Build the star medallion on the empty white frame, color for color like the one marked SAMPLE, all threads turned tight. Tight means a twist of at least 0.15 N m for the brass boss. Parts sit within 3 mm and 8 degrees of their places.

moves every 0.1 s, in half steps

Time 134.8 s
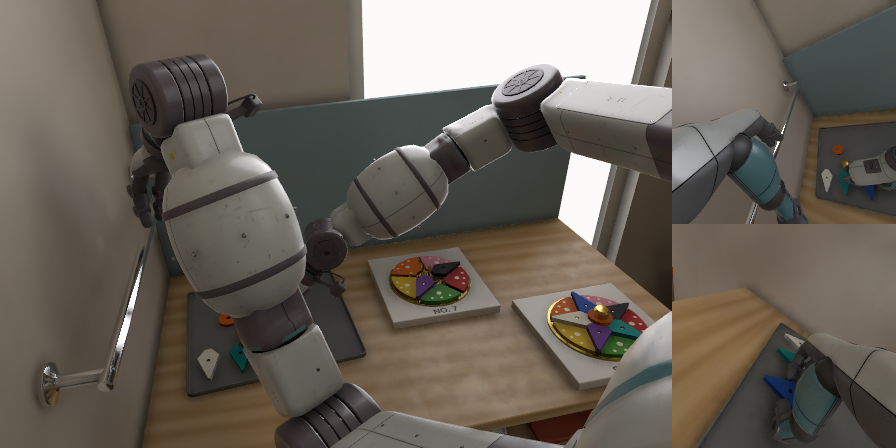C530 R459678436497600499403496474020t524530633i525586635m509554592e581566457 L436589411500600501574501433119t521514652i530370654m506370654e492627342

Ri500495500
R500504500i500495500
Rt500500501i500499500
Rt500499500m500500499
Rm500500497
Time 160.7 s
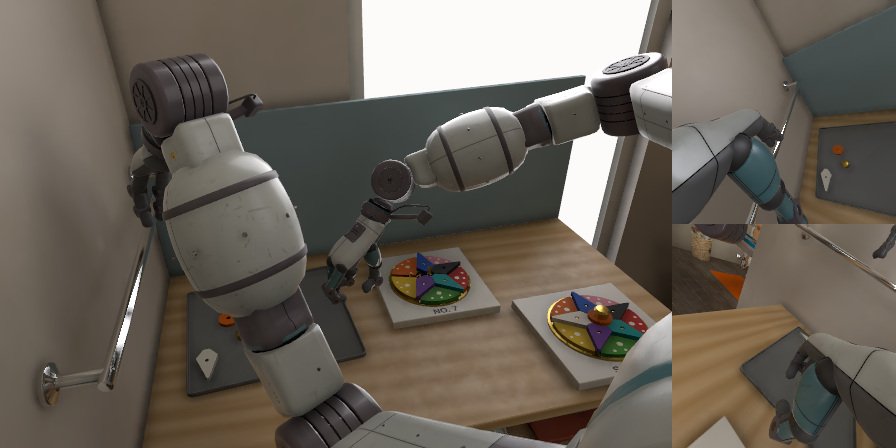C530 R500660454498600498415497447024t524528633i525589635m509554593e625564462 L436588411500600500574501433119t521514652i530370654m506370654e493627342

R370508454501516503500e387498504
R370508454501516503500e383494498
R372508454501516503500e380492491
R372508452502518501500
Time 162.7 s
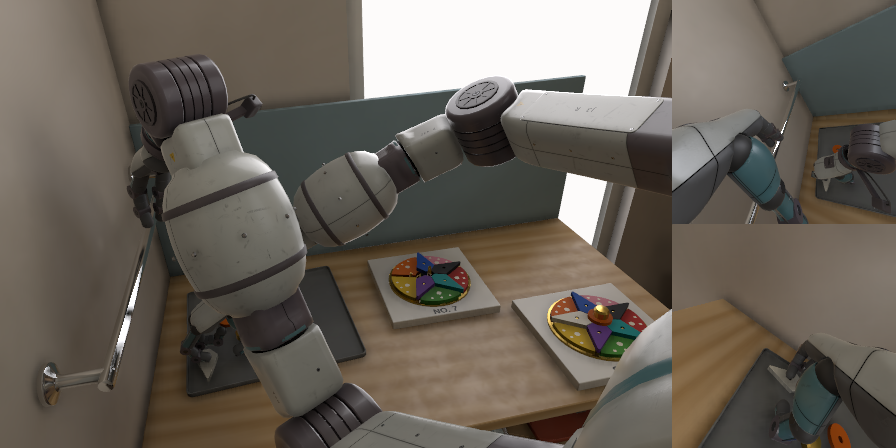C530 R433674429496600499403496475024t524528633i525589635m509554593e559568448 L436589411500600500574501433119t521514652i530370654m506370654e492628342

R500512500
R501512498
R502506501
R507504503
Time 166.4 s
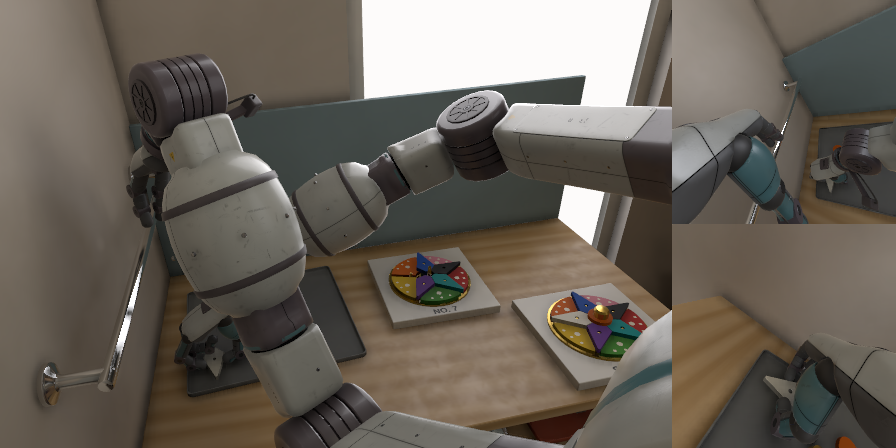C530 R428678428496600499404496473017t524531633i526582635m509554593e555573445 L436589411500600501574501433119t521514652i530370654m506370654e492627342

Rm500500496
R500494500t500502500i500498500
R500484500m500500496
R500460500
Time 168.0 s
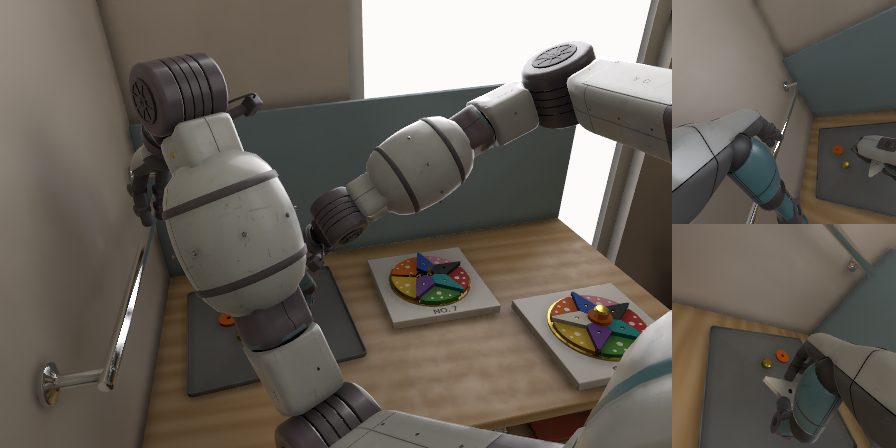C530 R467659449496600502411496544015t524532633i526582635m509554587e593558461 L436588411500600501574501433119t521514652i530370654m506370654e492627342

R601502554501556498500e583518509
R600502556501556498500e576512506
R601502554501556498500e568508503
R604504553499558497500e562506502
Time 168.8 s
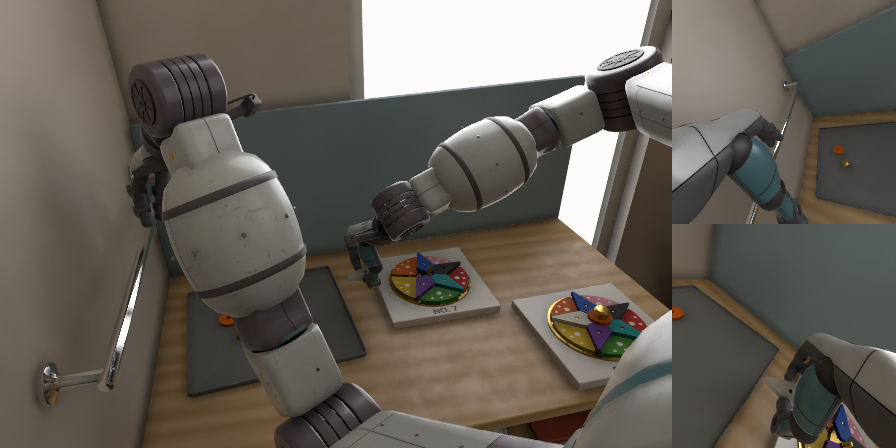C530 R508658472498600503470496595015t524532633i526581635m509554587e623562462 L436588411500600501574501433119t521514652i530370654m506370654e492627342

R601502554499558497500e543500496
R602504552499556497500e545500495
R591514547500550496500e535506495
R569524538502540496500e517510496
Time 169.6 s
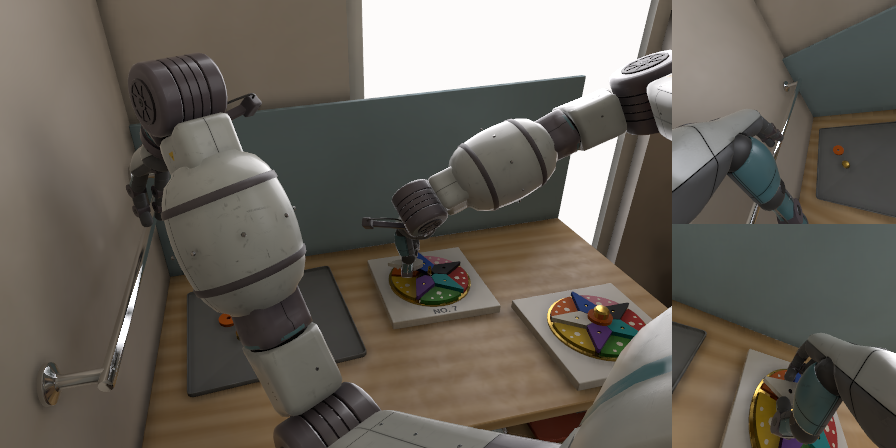C530 R531663485500600504515496599015t524532633i526581635m509554587e633564461 L436588411500600501574501433119t521514652i530370654m506370654e492627342

R501502498
hold
hold
R501504498501502507500
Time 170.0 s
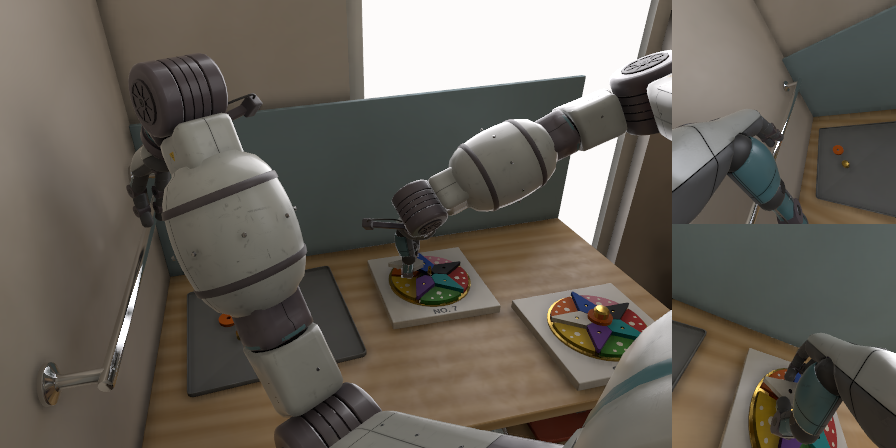C530 R531663484500600504515496599015t524532633i526581635m509554587e633564461 L436588411500600501574501433119t521514652i530370654m506370654e492627342

R503508497502504516500
R508510497502504520500
R507508499504504521500
R504506500
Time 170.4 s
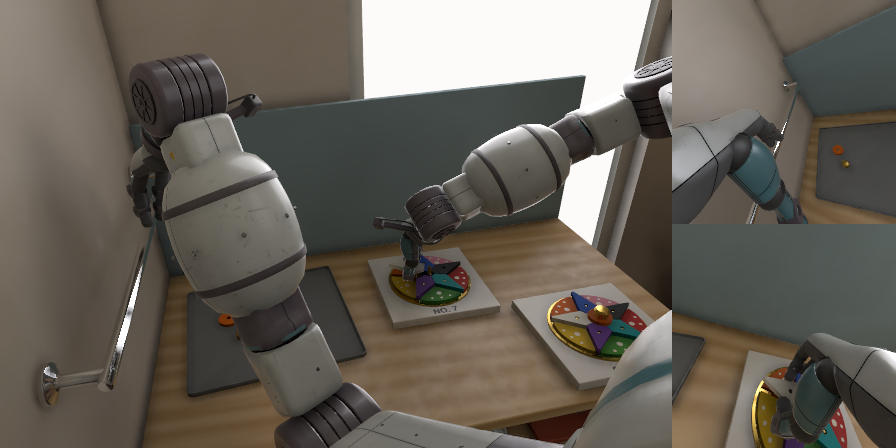C530 R532665484487599506518496598015t524532633i526581635m509554587e639565460 L436588411500600501574501433119t521514652i530370654m506370654e492627342

R501510498
hold
R498506499
hold
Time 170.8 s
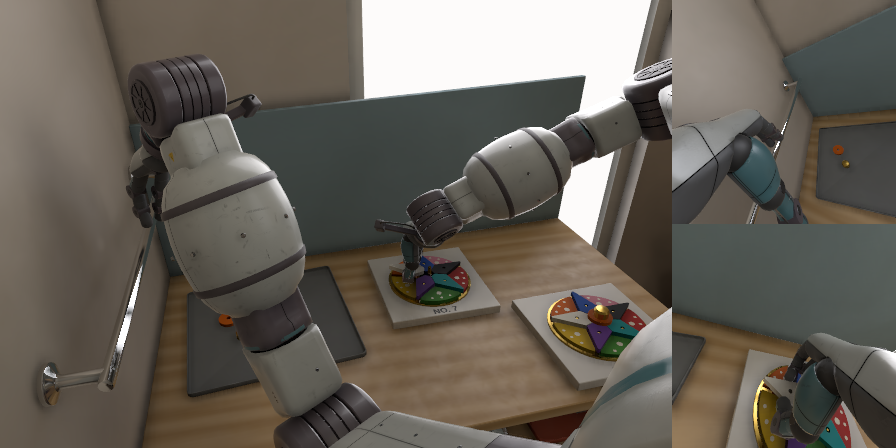C530 R532666484486599506518496598015t524532633i526581635m509554587e639566460 L436589411500600501574501433119t521514652i530370654m506370654e492627342

R502500501499500502500
hold
R500500500
hold
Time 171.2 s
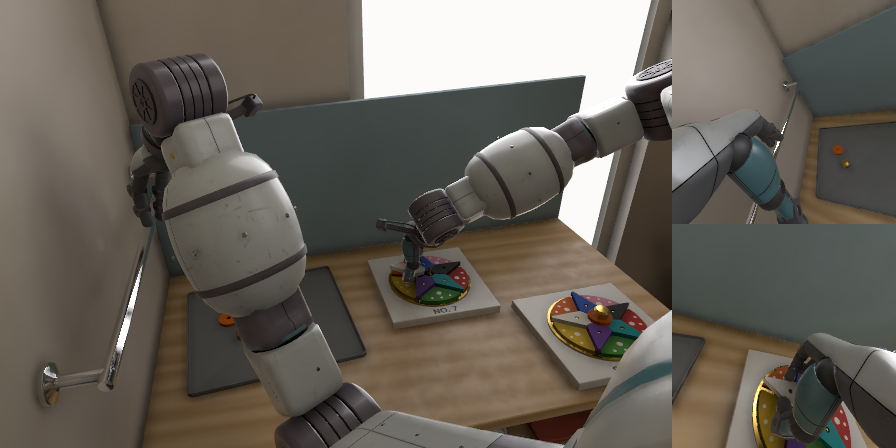C530 R532666484485599506518497598015t524532633i526581635m509554587e640566460 L436588411500600501574501433119t521514652i530370654m506370654e492627342

hold
R500502500
R500504500500498500500
R502504501
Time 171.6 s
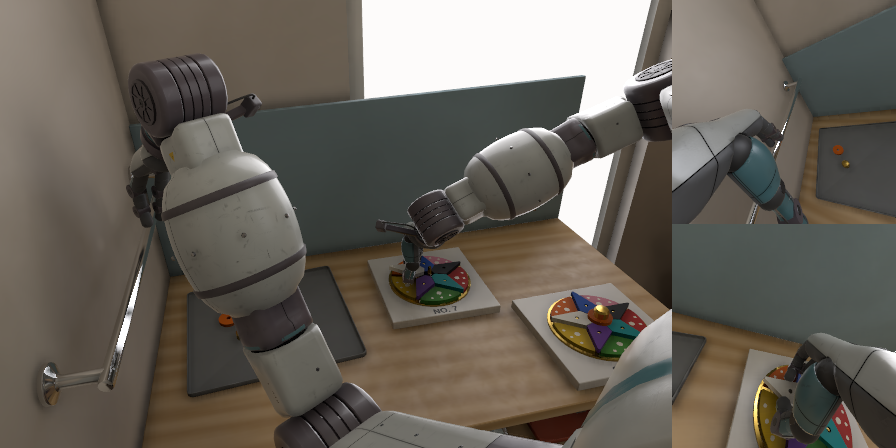C530 R532667484486599506518497598015t524532633i526581635m509554587e640566460 L436589411500600501574501433119t521514652i530370654m506370654e492627342

R504504500
R504504500
R504506502
R501506503500500496500
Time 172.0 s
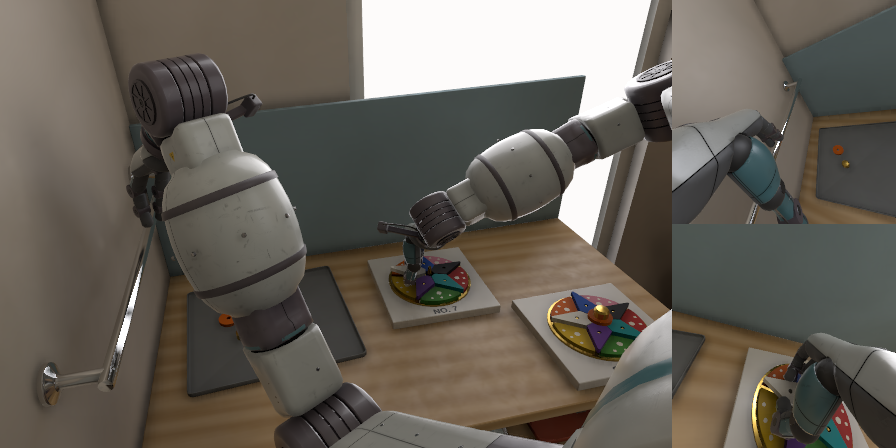C530 R532668484485599506517497598015t524532633i526581635m509554587e640567460 L436589411500600501574501433119t521514652i530370654m506370654e492627342

R499506502499500493500
R498508499498500488500
R498510499498500484500
R496510498497500481500
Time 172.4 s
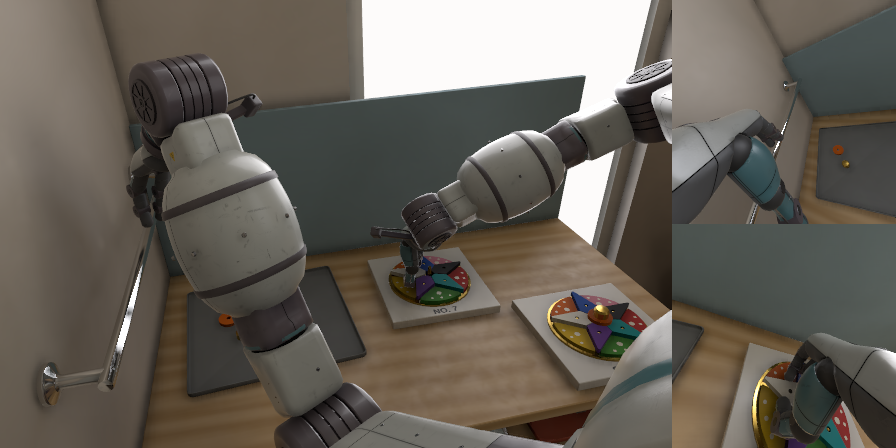C530 R533669484493600505517496598015t524532633i526581635m509554587e636567460 L436588411500600501574501433119t521514652i530370654m506370654e492627342

R497508501497500486500
R497504501499500491500
R500502500500500496500e488494502
hold
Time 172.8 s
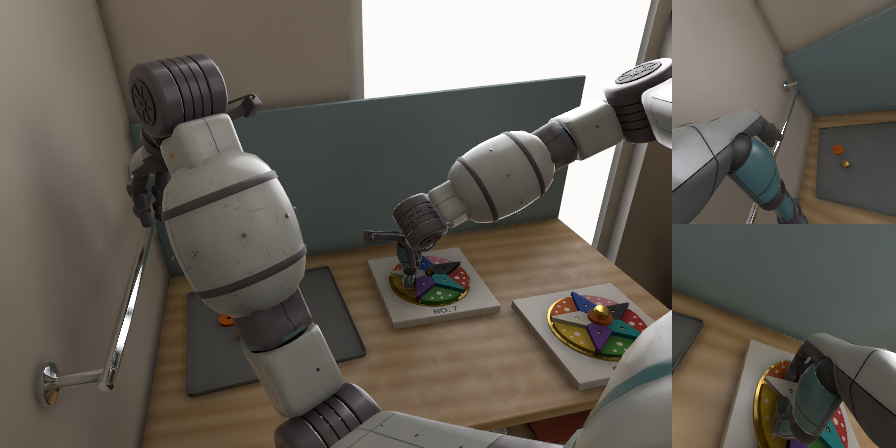C530 R533670484500600504517496598015t524532633i526581635m509554587e632567461 L436588411500600501574501433119t521514652i530370654m506370654e492627342

R500502500
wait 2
Ri500498500
Ri500499500
Rt500499500i500501500
hold
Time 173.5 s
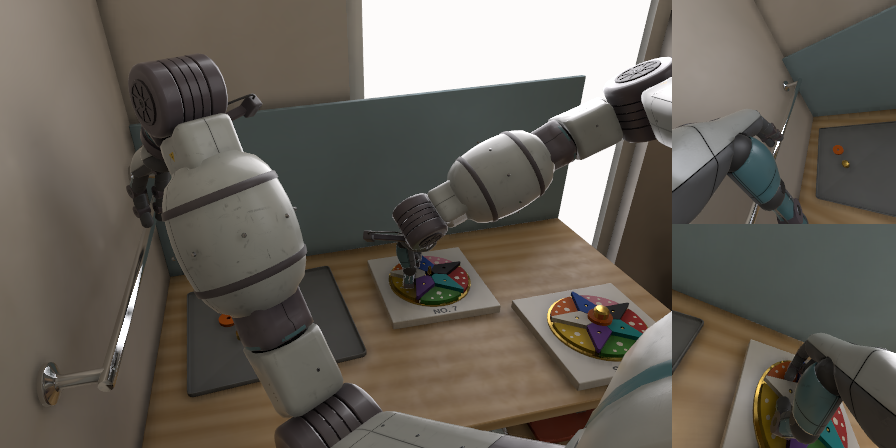C530 R532670484501600504517496598015t524532633i526582635m509554587e631567461 L436589411500600501574501433119t521514652i530370654m506370654e493627342

Rt500498500i500501500
Ri500502500
Rt500496500i499504500
Rt500492501i499510500m500500502
Rt499490502i498511500m500500504
Rt500491502i499510500m500500505
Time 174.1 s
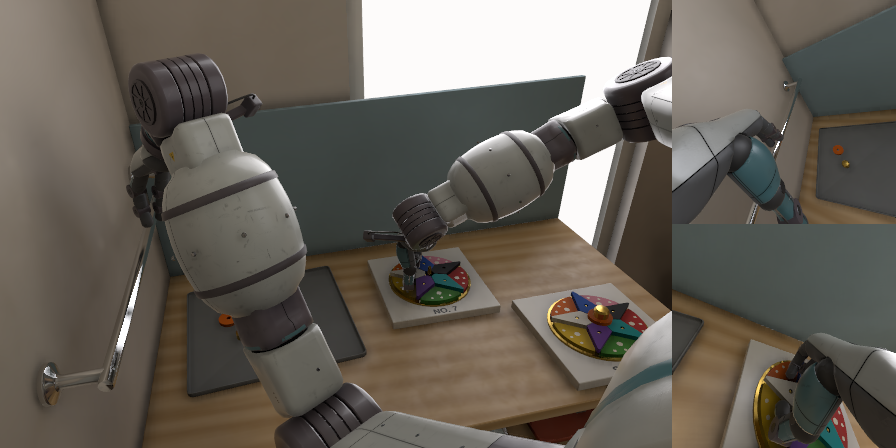C530 R532670484501600504517496598028t524525633i525591635m509554589e631567461 L436588411500600501574501433119t521514652i530370654m506370654e492627342

Rt500494502i500503500
Rt500496502i500498500m500500502
R500498500
R500474500t500498502
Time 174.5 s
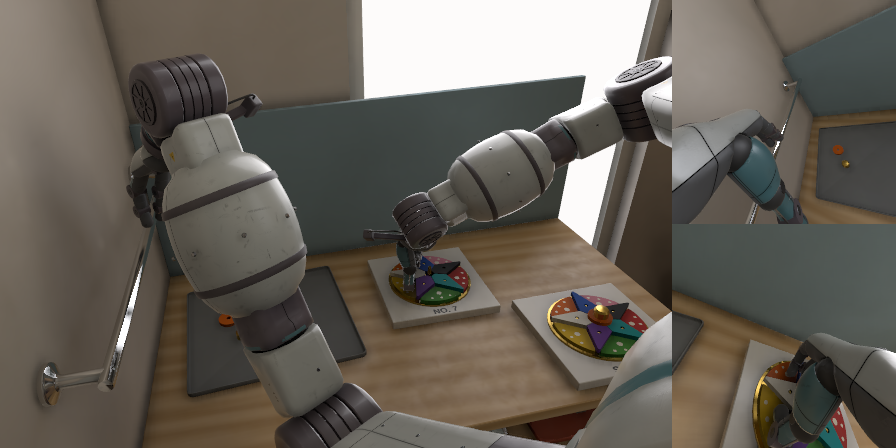C530 R533670484501600503517497599032t524521634i524593635m509554592e632566461 L436589411500600501574501433119t521514652i530370654m506370654e493627342

R494446498500498500500t500499501m500500501
R466434494502486501500t500503499
R433446485500470500500t500505498e476474505
R401474478500456500500t500504498e449484509
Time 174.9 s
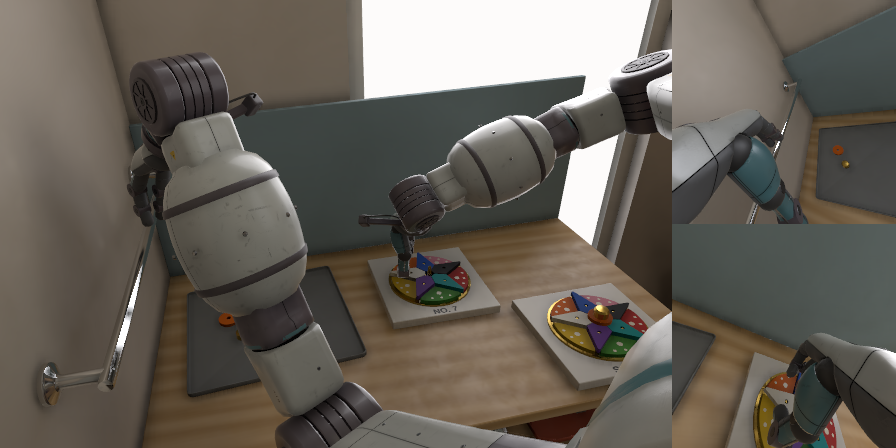C530 R526659483500600504507496600031t524522635i524592635m509554593e631563461 L436588411500600501574501433119t521514652i530370654m506370654e493627342

R382494476500450500500e436494508
R375510473500446500500e430504507
R373508472499444502500e429502503
R375508471499444502500e428502500
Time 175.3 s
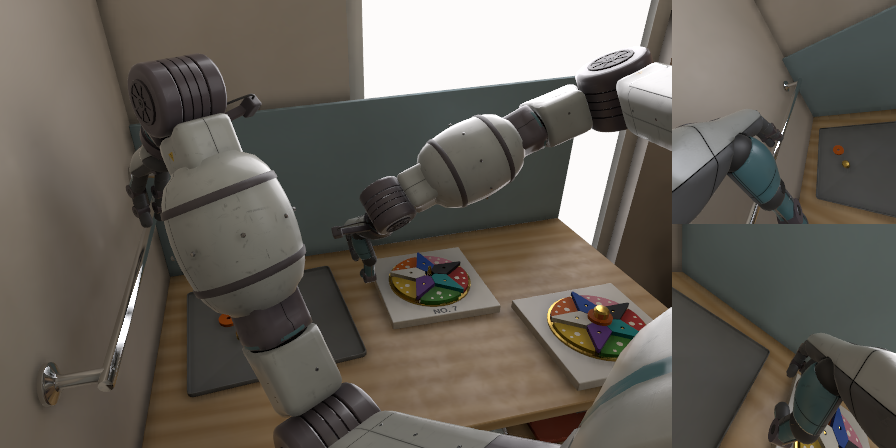C530 R505659478500600504475496597028t524524633i524592635m509554593e617562463 L436589411500600501574501433119t521514652i530370654m506370654e492627342

R377506472499446502500e427502497
R375508471499446502500e424504496
R375510473499444502500e421504492
R372510474498444504500e418502489
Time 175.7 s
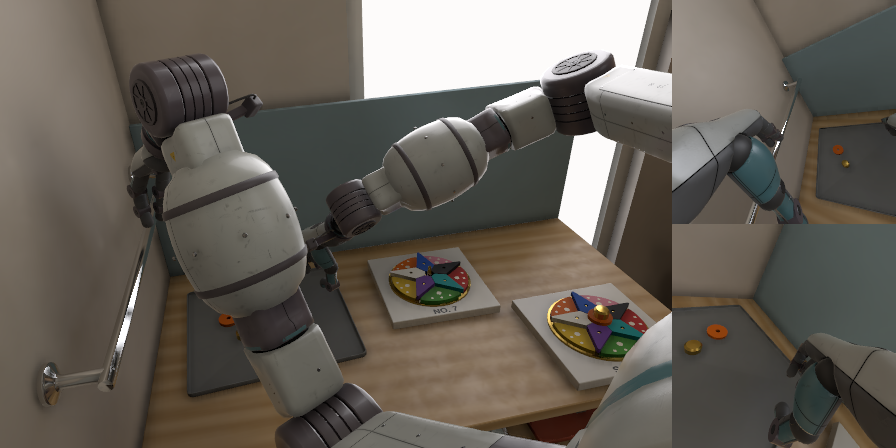C530 R476661471499600503436497577028t524524633i524592635m509554593e600562462 L436589411500600500574501433119t521514652i530370654m506370654e492627342

R372510474498446504500e410500486
R375510471498446504500e404500481
R375508471501446503500e400498475
R383506474501448503500e400496469
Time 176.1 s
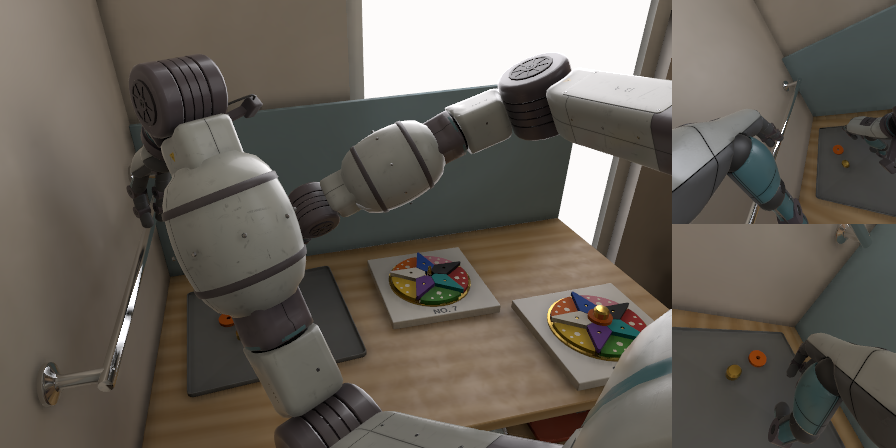C530 R451663465498600502412497548028t524524633i524592635m509554593e581561458 L436588411500600501574501433119t521514652i530370654m506370654e492627342

R393510476499454502500e403504463
R412522482498462504500e419520466
R434536487498472504500
R464542493499484502500
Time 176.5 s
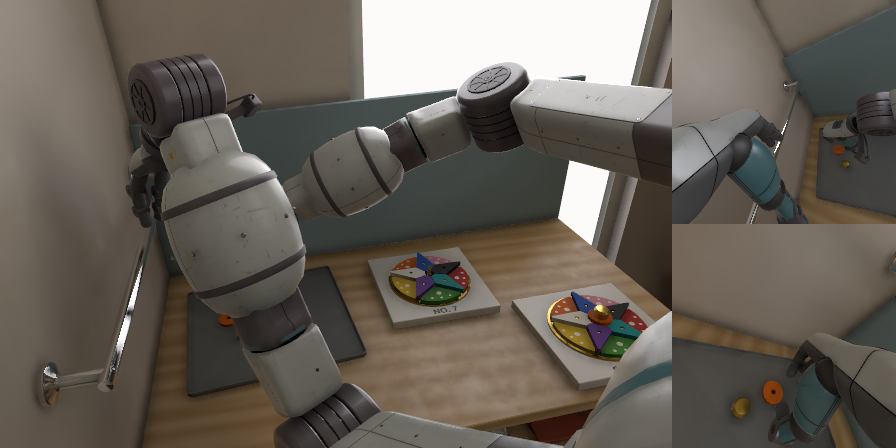C530 R433665461497600501403497523028t524524633i524592635m509554593e563564450 L436588411500600501574501433119t521514652i530370654m506370654e492627342

R486528498
R495506502501498503500
R502500501
hold
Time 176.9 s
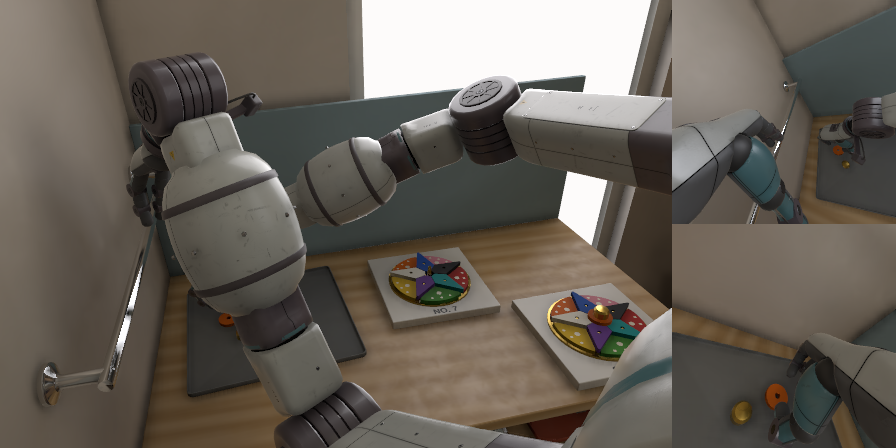C530 R430670461496600501402496518028t524524633i524592635m509554593e561568449 L436588411500600501574501433119t521514652i530370654m506370654e492627342

hold
hold
R500522500
R500542500
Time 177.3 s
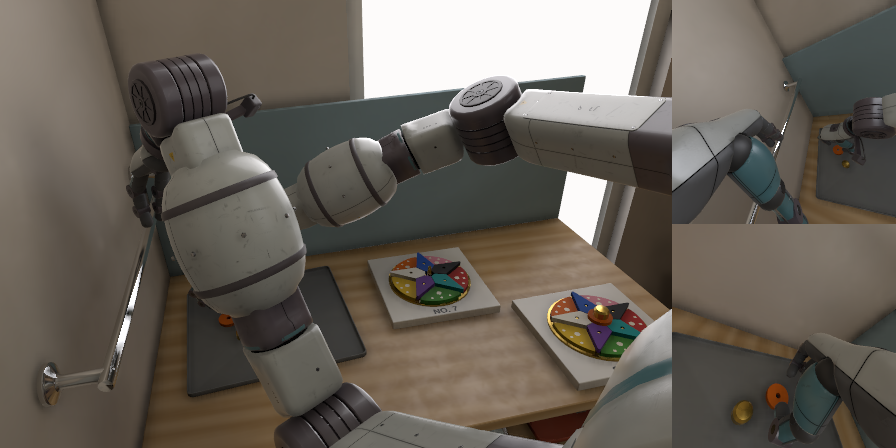C530 R430671461496600501402496518028t524524633i524592635m509554593e561569449 L436588411500600501574501433119t521514652i530370654m506370654e492627342

R501548498
R497532501e491514492
R497514501
hold
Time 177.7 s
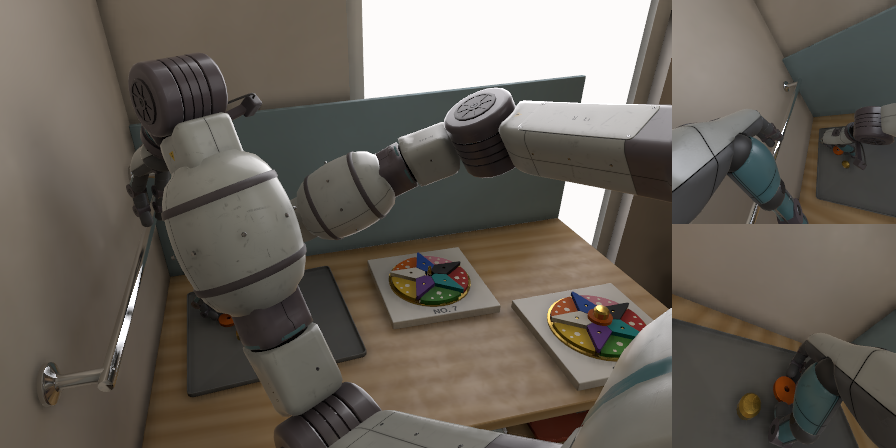C530 R430678461496600501402496518028t524524633i524592635m509554593e559572447 L436588411500600501574501433119t521514652i530370654m506370654e492627342

hold
hold
R500504500t501500500i500498500
Rt500504500i500495500
hold
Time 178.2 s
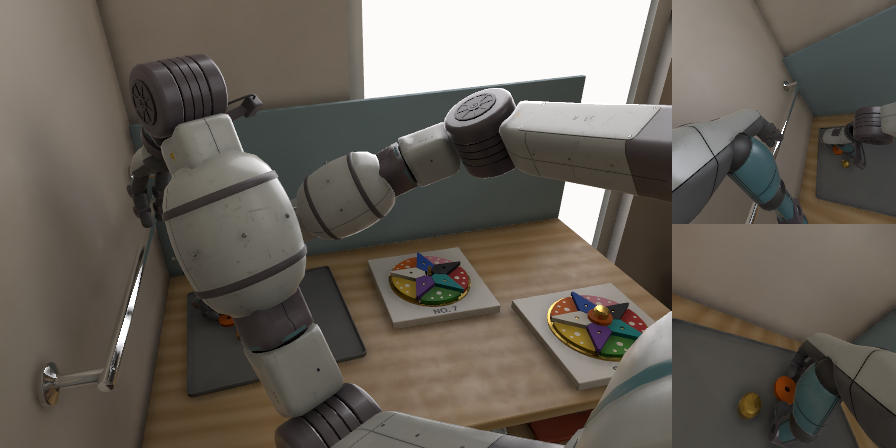C530 R430678460496600501402496518025t524526633i525589635m509554593e559573447 L436589411500600501574501433119t521514652i530370654m506370654e492627342

Rt500505500i500495500
Ri500496501
Rt501500500i500499500m500500499
Rm500500497
R500500500m500499496
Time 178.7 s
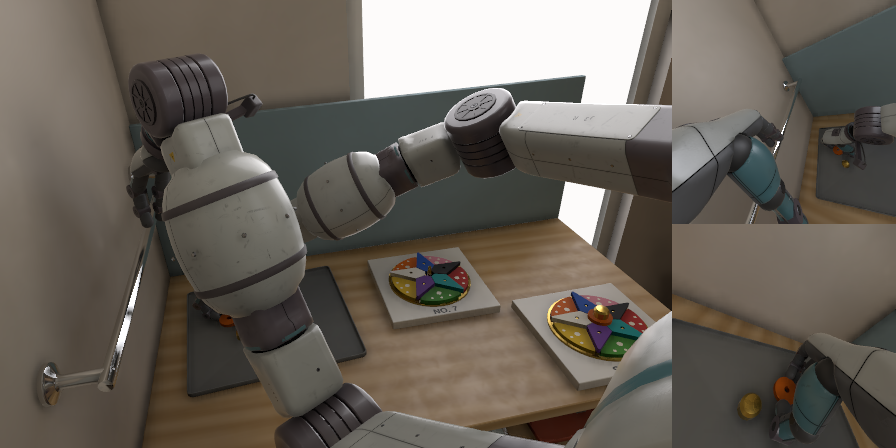C530 R430678460496600501402496518023t524528633i525587635m509554592e559573447 L436589411500600501574501433119t521514652i530370654m506370654e492627342

R500494500t500502500i500498500m500500496
R500490500m500500496
R500482500
R500460500m500501498
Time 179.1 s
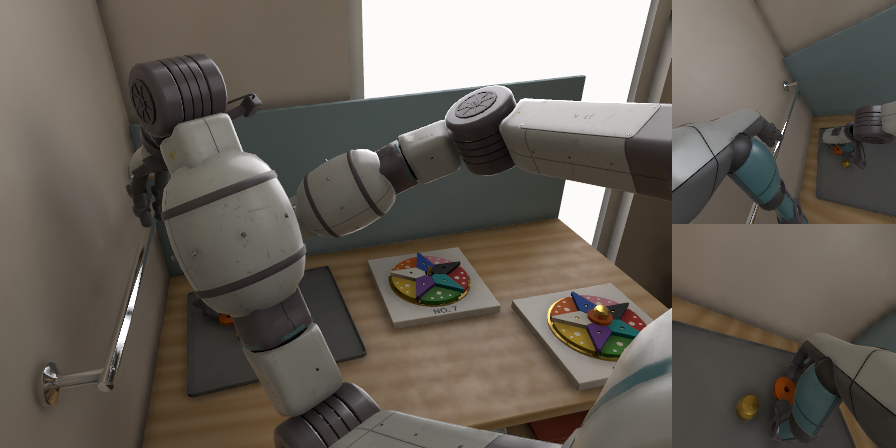C530 R430676461496600501402496518022t524528633i525587635m509554587e560571448 L436588411500600501574501433119t521514652i530370654m506370654e492627342

R506436500500502500500i500497499
R534420508500514500500e540432528
R567424511498526499500
R600452516498538499500
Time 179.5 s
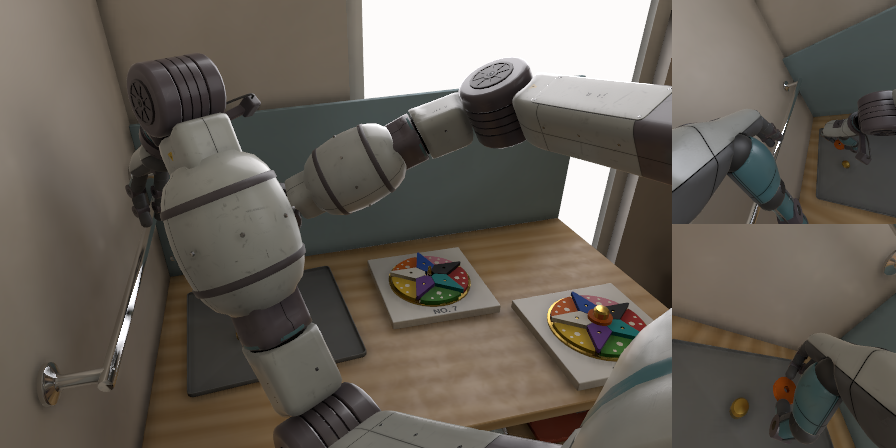C530 R434663461496600501403496524022t524528633i525587635m509555586e568560453 L436588411500600501574501433119t521514652i530370654m506370654e492627342

R620486520498546499500
R631504525499552497500
R634504526501554498500e612508528
R635500525501554498500e606504521
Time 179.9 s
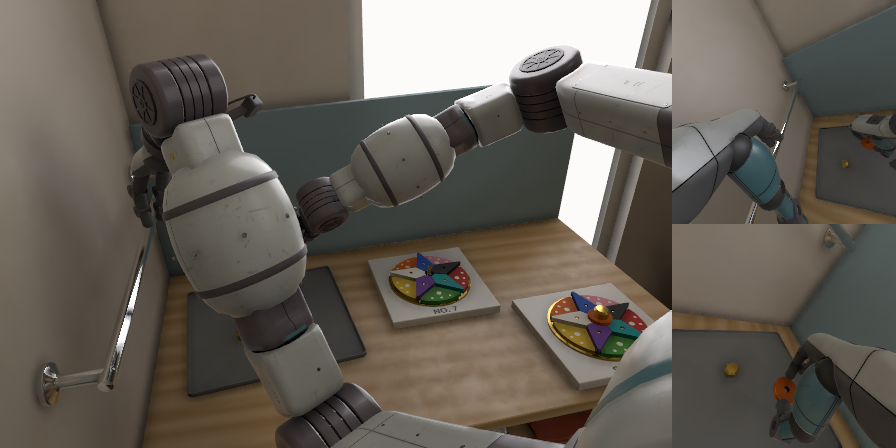C530 R461659467496600502419496558022t524528633i525587635m509555586e590559460 L436589411500600501574501433119t521514652i530370654m506370654e493627342

R638504524501554498500e602506515
R640504524499556497500e596506510
R640504524499556497500e592504504
R640504524499556497500e588502503
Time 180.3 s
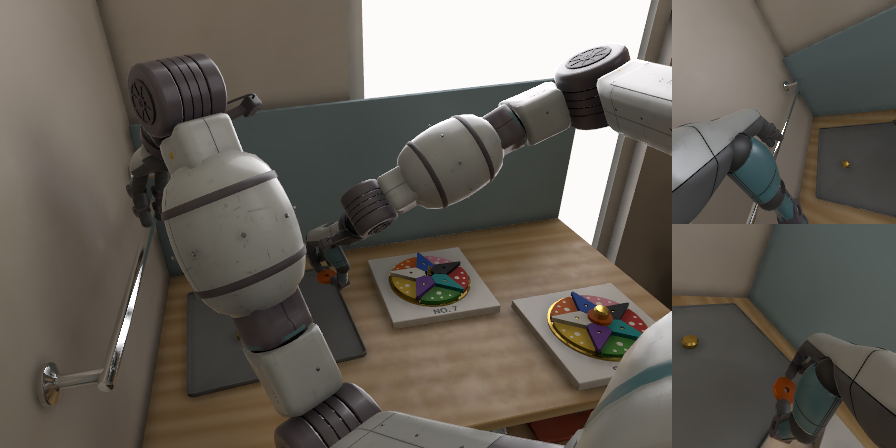C530 R489659472497600503447496584022t524528633i525587635m509555586e611560463 L436588411500600501574501433119t521514652i530370654m506370654e492627342

R640504524499554497500e585502499
R640508524500554496500e582504496
R637504525500556496500e579502492
R638502524500556496500e576500489
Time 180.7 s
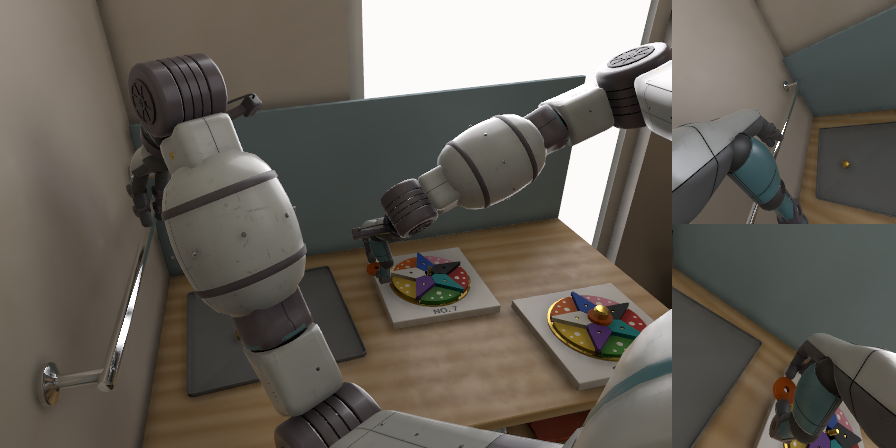C530 R513660476498600504477496597022t524528633i525587635m509555586e629561462 L436588411500600501574501433119t521514652i530370654m506370654e492627342

R638508522500554496500e575502488
R623504522499548497500e564500488
R601504519499540497500
R563504511499526497500
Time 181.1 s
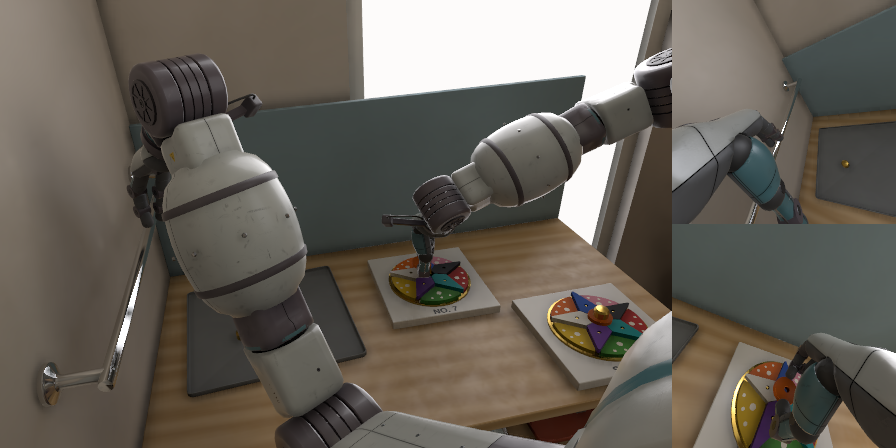C530 R539660481499600504513497599022t524528633i525587635m509555586e644560459 L436589411500600501574501433119t521514652i530370654m506370654e492627342

R526502505500512496500
R506502500
hold
hold
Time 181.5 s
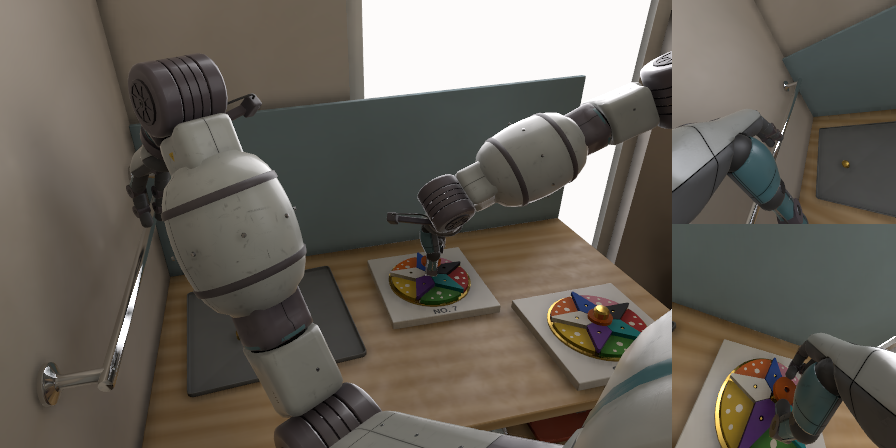C530 R545660482500600504521496598022t524528633i525587635m509555586e645561459 L436589411500600501574501433119t521514652i530370654m506370654e492627342

hold
hold
hold
R496502498
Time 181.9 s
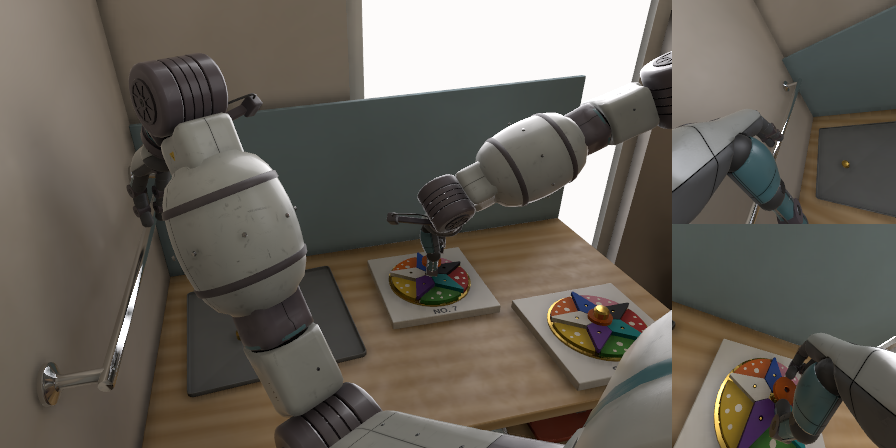C530 R545660482501600504521496598022t524528633i525587635m509555586e645561459 L436588411500600501574501433119t521514652i530370654m506370654e492627342

R492504499
R494506500
R498508499
hold
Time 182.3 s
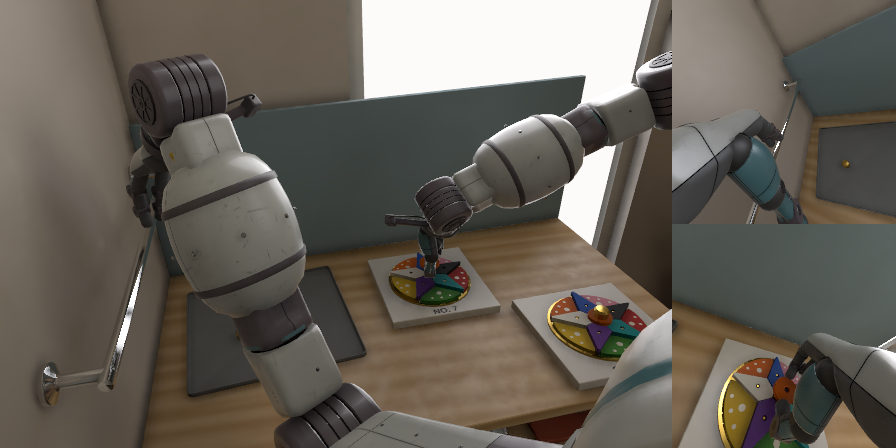C530 R544661482501600503521496598022t524528633i525587635m509555586e643561459 L436589411500600501574501433119t521514652i530370654m506370654e492627342

R500504500
hold
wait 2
R500504500
R501506503
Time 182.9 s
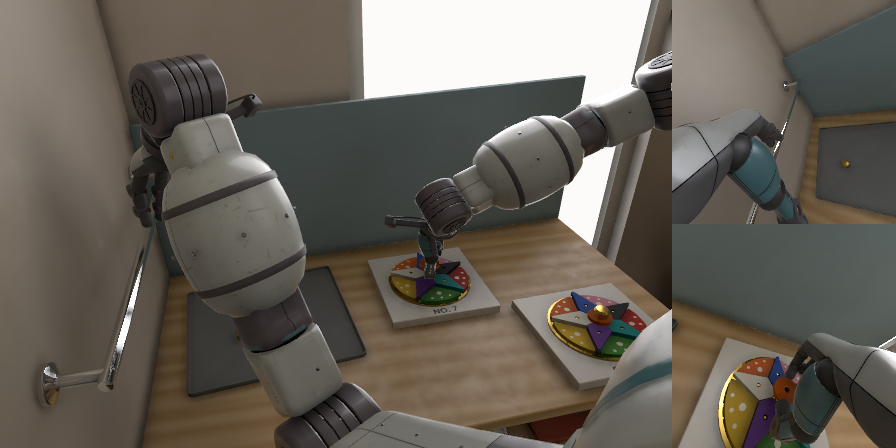C530 R544662482501600503521496598022t524528633i525587635m509555586e643562459 L436588411500600501574501433119t521514652i530370654m506370654e492627342

R503506503
R503504503
R503504503
hold
